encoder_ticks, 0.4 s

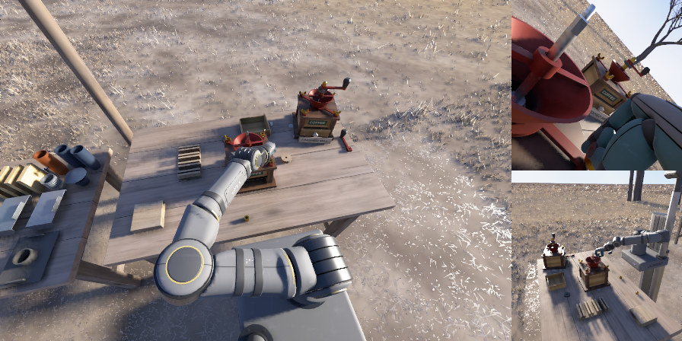R joints -92 74 -88 129 64 28 18, 468 2 946, 18 -18 -97, 69 -68 25, 0, tips 18 37 68, 15 36 103, 5 37 62. Torso joints 562. Base. Head -11 54. Camera 10 146 1524, 57 -12 -81, -20 -98 0
1007,2884,1045,3520,2775,2363,2254,0,18,37,68,15,36,103,5,37,62,562,0,0,2048,1917,2666

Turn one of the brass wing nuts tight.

999,2832,1040,3586,2818,2308,2162,0,18,37,68,14,38,104,6,37,63,562,0,0,2048,1918,2664
